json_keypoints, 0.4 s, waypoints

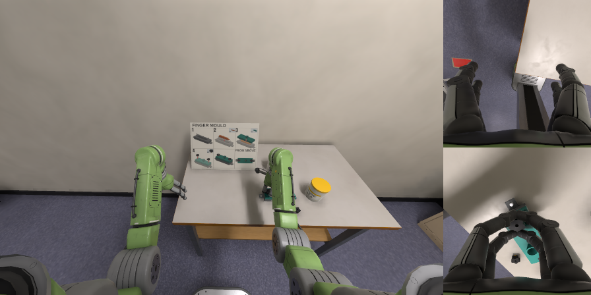R 552 -237 58, 0 0 -100, 90 -44 0, 0, tips 19 -6 145, 18 4 145, -18 6 144, -18 -6 144. L 467 251 138, 0 0 -100, 16 -99 0, 126, tips 18 74 147, 18 -74 147, -18 -74 147, -18 74 147. Base. Camera 118 1 753, 74 1 -67, 2 -100 0
{"right": {"points": [551.7, -236.7, 177.6, 542.7, -232.1, 57.6, 560.6, -241.0, 57.6], "thumb": [19.2, -5.6, 145.2], "index": [18.4, 3.9, 144.7], "middle": [-18.4, 6.0, 144.1], "ring": [-18.4, -6.2, 143.8]}, "left": {"points": [467.5, 250.6, 258.3, 478.7, 178.7, 138.1, 455.6, 323.0, 138.5], "thumb": [18.4, 74.0, 146.6], "index": [18.4, -74.1, 146.5], "middle": [-18.4, -74.1, 146.5], "ring": [-18.4, 74.1, 146.5]}, "base": [0.0, 0.0, 0.000]}

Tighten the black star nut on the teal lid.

{"right": {"points": [552.0, -236.8, 178.6, 543.2, -231.2, 58.7, 560.3, -242.0, 58.6], "thumb": [18.2, 9.5, 137.2], "index": [18.4, -17.0, 132.7], "middle": [-18.4, -12.0, 134.1], "ring": [-18.4, 12.8, 133.8]}, "left": {"points": [467.2, 250.8, 258.4, 478.5, 178.9, 138.2, 455.3, 323.2, 138.5]}}
